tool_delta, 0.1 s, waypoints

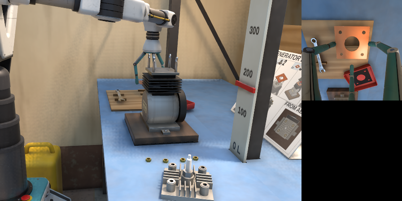R 13 295 1260, 0 100 0, 96 0 -29, 110, tips 0 -64 199, 56 32 199, -48 28 200. Camera 1121, 1 29 96, 100 -5 0

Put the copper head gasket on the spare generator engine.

R476510467500500499485t500505500i495493500m500500500
